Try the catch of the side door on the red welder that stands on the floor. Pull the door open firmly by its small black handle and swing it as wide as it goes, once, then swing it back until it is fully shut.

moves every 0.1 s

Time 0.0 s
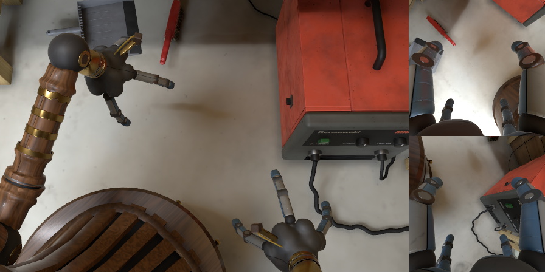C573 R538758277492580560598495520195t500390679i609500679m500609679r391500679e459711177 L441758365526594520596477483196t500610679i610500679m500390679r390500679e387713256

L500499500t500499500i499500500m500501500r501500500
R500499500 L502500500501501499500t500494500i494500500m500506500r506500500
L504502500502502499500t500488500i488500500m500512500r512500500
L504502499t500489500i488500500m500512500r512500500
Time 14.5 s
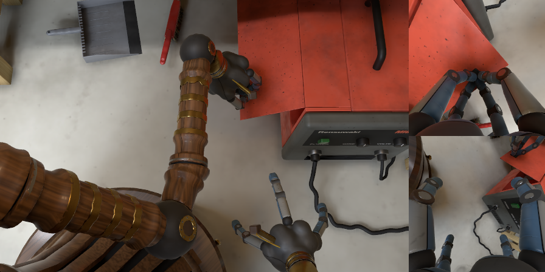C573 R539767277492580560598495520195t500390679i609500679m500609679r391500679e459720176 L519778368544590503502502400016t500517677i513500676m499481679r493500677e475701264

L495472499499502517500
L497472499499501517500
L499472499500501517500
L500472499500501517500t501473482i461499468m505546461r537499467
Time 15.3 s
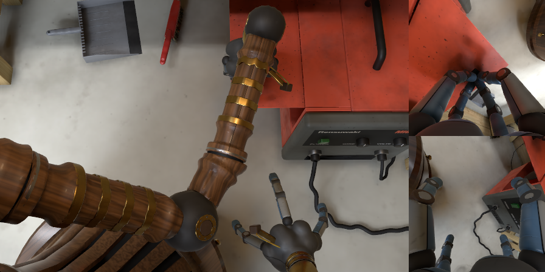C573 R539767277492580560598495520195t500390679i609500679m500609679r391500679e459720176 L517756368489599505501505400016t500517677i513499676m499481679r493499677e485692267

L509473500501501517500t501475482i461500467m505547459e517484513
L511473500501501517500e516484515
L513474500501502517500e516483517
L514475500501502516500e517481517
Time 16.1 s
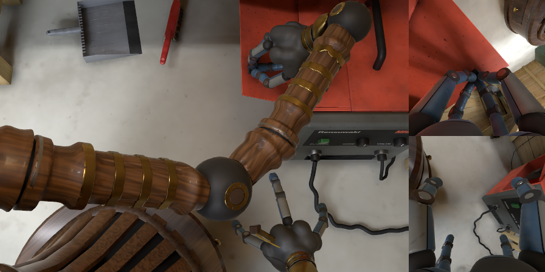C573 R539767277492580560598495520195t500390679i609500679m500609679r391500679e459720176 L524738368444583508497507400016t500516677i513498676m500481679r493498677e499677280

L507491500500502505500e507490509
L506493500500501503500e506490505
Lt500473481i462502469m500544464r539501464e503494502
L504495500500502500500
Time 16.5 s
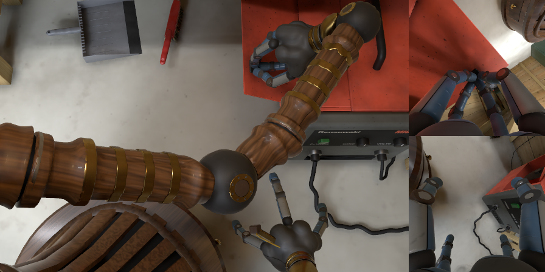C573 R539767277492580560598495520195t500390679i609500679m500609679r391500679e458720176 L524737368441580507497507400016t500517677i513499676m500481679r493499677e500674282

hold
hold
L502496500500501498500
L501498500500501496500
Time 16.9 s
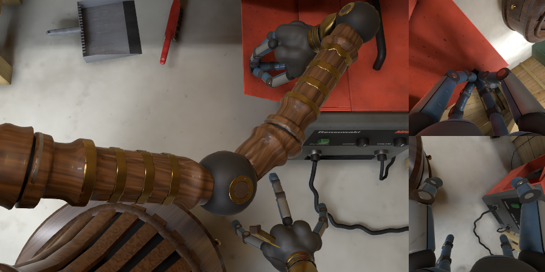C573 R539767277492580560598495520195t500390679i609500679m500609679r391500679e458720176 L524737368442581508497507400016t500517677i513499676m500481679r493499677e500674282

L498502500500501494500
L495506500500501492500e496505489
L492512500499501490500e494508487
L490516500499501487500e492512485
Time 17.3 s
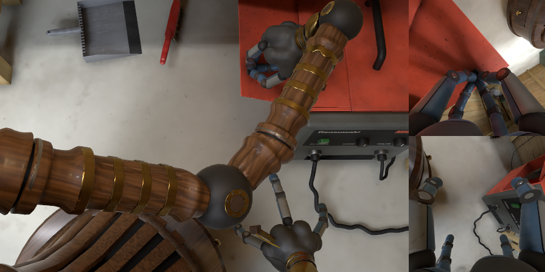C573 R539767277492580560598495520195t500390679i609500679m500609679r391500679e459719176 L522741368453588507497507400016t500517677i513499676m500481679r493499677e499676276

L489520500498500484500e490514483
L489522500498500482500e489514485
L490524500498500482500e488513486
L491525500498501482500e489512489
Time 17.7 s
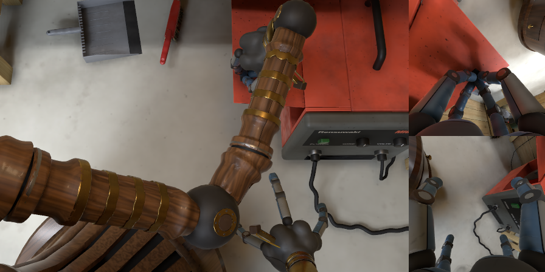C573 R539767277492580560598495520195t500390679i609500679m500609679r391500679e459720176 L518751368479598506500506400016t500517677i513499676m499481679r493499677e494682269

L493526500498501482500e490511491
L495525500498500482500e491510494
R499499500 L497525500497501482500e491510497
L499526500497501482500e491510500
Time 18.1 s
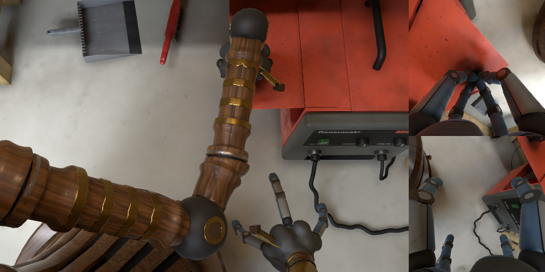C573 R539767277492580560598495520195t500390679i609500679m500609679r391500679e459720176 L516762368507600504501504400016t500517677i513500676m499481679r493500677e489687264

L501526500498501482500t500472480i463500469m501543465r539500465e492509501
L503525500498501482500e493509502
L505525500498501482500e493509505
L507525499498501482500e492509506
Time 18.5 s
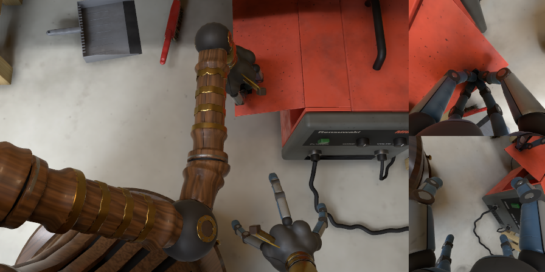C573 R539767277492580560598495520195t500390679i609500679m500609679r391500679e459720176 L518774368534594503502503400016t500517677i513500676m499481679r493500677e484692263

L509524499499501481500e492509508
L510523500499501481500e492510510
L512522500499501482500e492510513
L514522500499501482500e492510515
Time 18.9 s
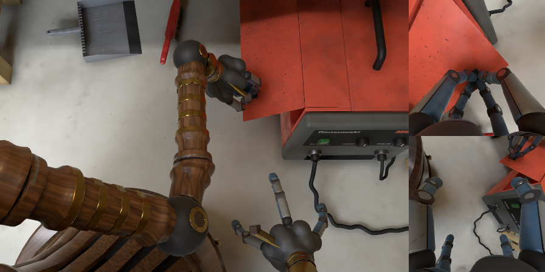C573 R539767277492580560598495520195t500390679i609500679m500609679r391500679e459720176 L522784368558581503502502400016t500517677i513500676m499481679r493500677e480696266

L516521500499501481500e491511518
L517520500499501481500i463499470m502543466e491511520
L518518500500501482500e491511522
L520517500500502482500e490511525
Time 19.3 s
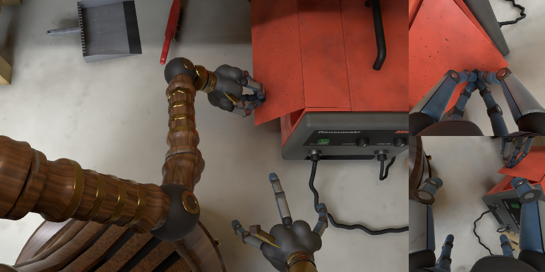C573 R539767277492580560598495520195t500390679i609500679m500609679r391500679e459720176 L530793368579562504503502400016t500517677i513500676m499481679r493500677e476701272

L522516500499502481500
L523514500499501481500
L523512500500501482500
L523510500500501483500
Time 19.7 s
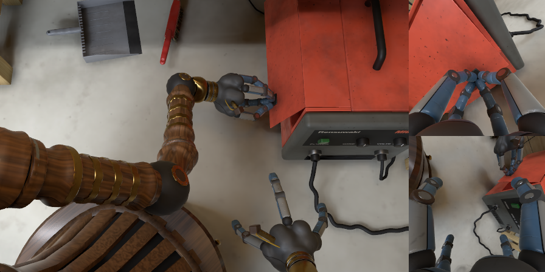C573 R539767277492580560598495520195t500390679i609500679m500609679r391500679e458720176 L540799368593538504503502400016t500517677i513500676m499481679r493500677e471705284

L521508500500501484500t500471479i463498470m503543466
L519505500500502486500
L517503500499502489500
L515501500500501491500
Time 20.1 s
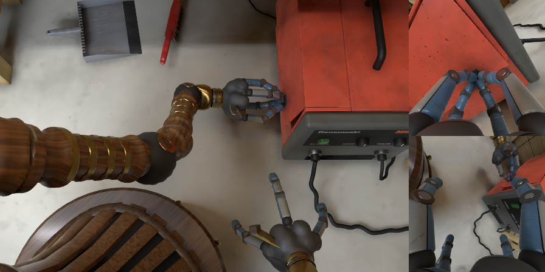C573 R538767277492580560598495520195t500390679i609500679m500609679r391500679e458720176 L547802369598518504503501400016t500517677i513500676m499481679r493500677e464708300

L512500500500501492500
L510499500500502494500
L510498500500502496500
L511497500500501497500
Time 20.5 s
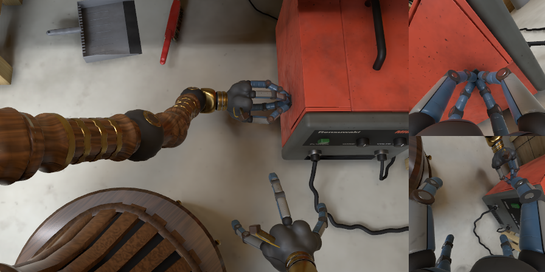C573 R538767277492580560598495520195t500390679i609500679m500609679r391500679e458720176 L552803369599510504504501400016t500517677i513499676m499481679r492500677e457709313

L508496500
hold
L504496500500502500500
hold
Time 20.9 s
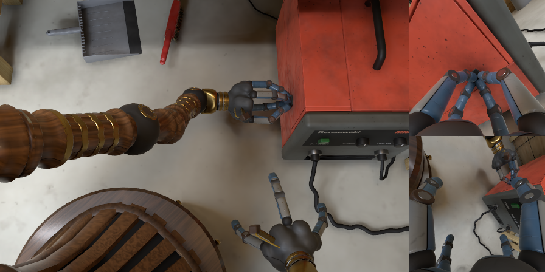C573 R538767277492580560598495520195t500390679i609500679m500609679r391500679e458720176 L552803369600509504504500400016t500517677i513499676m500481679r493500677e454709316

hold
L502498500t499477485i471498479m502534476r531499475
L501498500t500492496i489499494m501512494r512500493
L499497500t500501500i500501500m500499500r499500500
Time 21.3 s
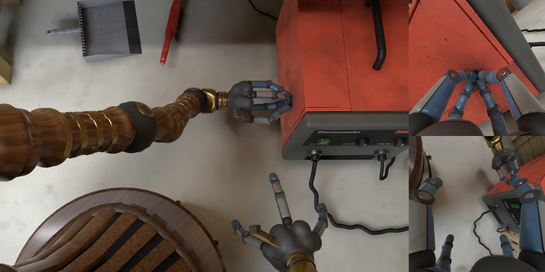C573 R539767277492580560598495520195t500390679i609500679m500609679r391500679e458720176 L552803369600509503503500400017t500518678i514499676m500481679r492499678e453709317

L496496500i499500500
L489496500500501502500t500501500i500500499m500499500
L481496500500501504500t500499499i499500499e520498472
L475493499500500505500t500503500i504500500m500497500r498500499e522496469
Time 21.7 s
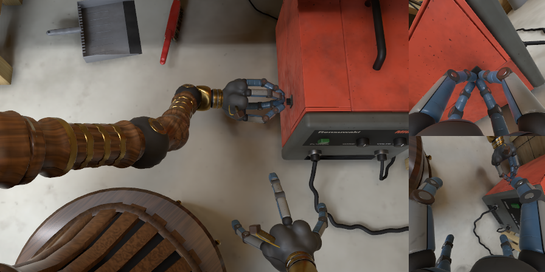C573 R538767277492580560598495520195t500390679i609500679m500609679r391500679e459720176 L546801369599513502502500400019t500519677i513500676m500480679r491500678e460709309

L471491498500500506500t500510501i512500502m500491500r484500501e518496467
L468489498500500506500t500506501i509500502m500496500r486500501e514498468
L465486498500500507500t500509501i511500502m500493500r484500501
L464484498500500508500t500505501m500496500r491500501
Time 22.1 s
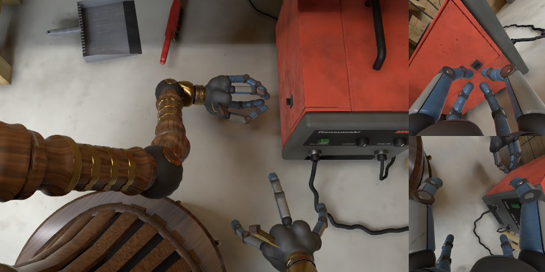C573 R538767277492580560598495520195t500390679i609500679m500609679r391500679e458720176 L531796368597524503503501400037t500529679i525500678m500473679r475500678e467707293

L465482498500501507500t500509500i510500501m500491500r489500501
L470484499500501506500t500505500i506500501m500495500r494500501
L478489500500500504500t500508500i509500501m500492500r491500500
L487493500500500502500t500511500i512500500m500488500r488500500
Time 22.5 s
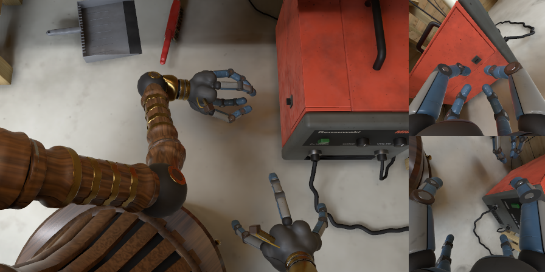C573 R538767277492580560598495520195t500390679i609500679m500609679r391500679e458720176 L520790368594533503503501400054t500538679i535500679m500465679r465500679e470706284

L493497500t500515500i516500500m500484500r484500500
Lt500517500i518500500m500482500r483500500
Lt500510500m500488500
Lt500503500
